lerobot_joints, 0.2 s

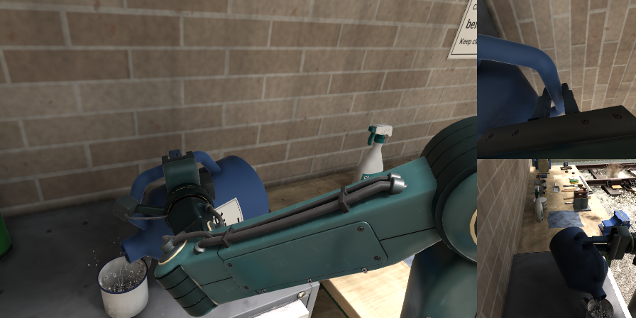R joints -47 2 133 63 -23 -58, 434 124 271, 99 -14 -3, 5 12 99, 22. Camera -43 244 548, 78 -40 -47, -42 -91 7
{"j1.pos": -47.0, "j2.pos": 2.2, "j3.pos": 133.0, "j4.pos": 62.6, "j5.pos": -22.6, "j6.pos": -58.2, "grip.pos": 20}

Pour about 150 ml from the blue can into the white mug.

{"j1.pos": -47.0, "j2.pos": 2.2, "j3.pos": 133.0, "j4.pos": 63.4, "j5.pos": -23.3, "j6.pos": -59.2, "grip.pos": 0}
